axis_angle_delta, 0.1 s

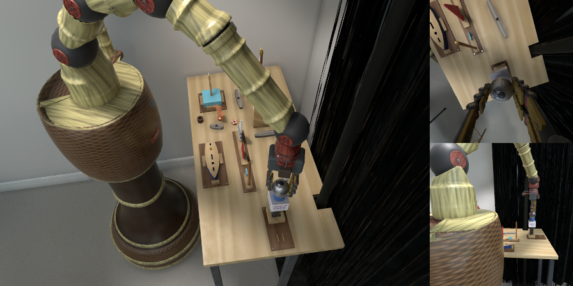R 690 -119 221, -1 1 -100, 99 11 0, 49. Camera 710 -625 1098, -24 56 -80, 95 30 -7

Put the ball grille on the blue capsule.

position: 0.0 0.0 -0.1; rotation: 0.00 0.03 -1.00 28.5; gripper: 4.0
